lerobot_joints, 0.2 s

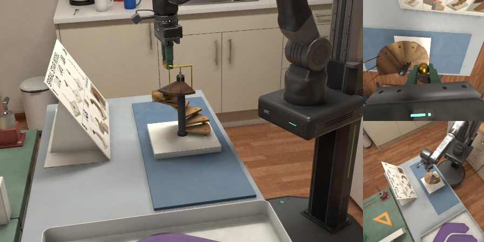R joints 4 30 73 0 77 -168, 571 -97 1105, 0 0 -100, -27 -96 0, 27. Torso joints 484. Base. Camera 1287 1057 1572, -49 -75 -44, -83 56 -3
{"j1.pos": 3.5, "j2.pos": 30.4, "j3.pos": 72.7, "j4.pos": 0.0, "j5.pos": 76.5, "j6.pos": -167.7, "grip.pos": 24, "t1.pos": 484.0, "forward.pos": 0.0, "left.pos": 0.0, "turn_left.pos": 0.0}

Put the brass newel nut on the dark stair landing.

{"j1.pos": -1.1, "j2.pos": 28.8, "j3.pos": 71.3, "j4.pos": 0.0, "j5.pos": 79.7, "j6.pos": -167.6, "grip.pos": 0, "t1.pos": 483.9, "forward.pos": -0.1, "left.pos": -0.2, "turn_left.pos": 0.0}
